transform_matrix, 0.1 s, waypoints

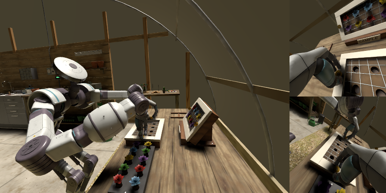R 754 -197 81, 0 0 -100, 0 100 0, 28, tips 21 34 153, 34 82 155, 9 82 155. L 752 125 83, 0 -1 -100, -85 -53 1, 27, tips 22 -34 153, 34 -82 154, 9 -82 155. Base. Camera 950 -925 445, -22 96 -18, 98 21 -6
right matrix: -1.000 0.002 -0.001 0.754 0.002 1.000 0.000 -0.197 0.001 0.000 -1.000 0.081; gripper: 0.028; thumb: 0.021 0.034 0.153; index: 0.034 0.082 0.155; middle: 0.009 0.082 0.155
left matrix: 0.534 -0.845 0.000 0.752 -0.845 -0.534 -0.010 0.125 0.008 0.005 -1.000 0.083; gripper: 0.027; thumb: 0.022 -0.034 0.153; index: 0.034 -0.082 0.154; middle: 0.009 -0.082 0.155
base: 0.000 0.000 0.000

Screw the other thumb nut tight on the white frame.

right matrix: -1.000 0.016 -0.004 0.753 0.016 1.000 0.001 -0.196 0.004 0.001 -1.000 0.082; gripper: 0.019; thumb: 0.021 0.038 0.153; index: 0.034 0.078 0.155; middle: 0.009 0.078 0.155
left matrix: 0.521 -0.853 -0.002 0.751 -0.853 -0.521 -0.001 0.126 0.000 0.002 -1.000 0.083; gripper: 0.018; thumb: 0.021 -0.039 0.153; index: 0.034 -0.078 0.154; middle: 0.009 -0.078 0.154
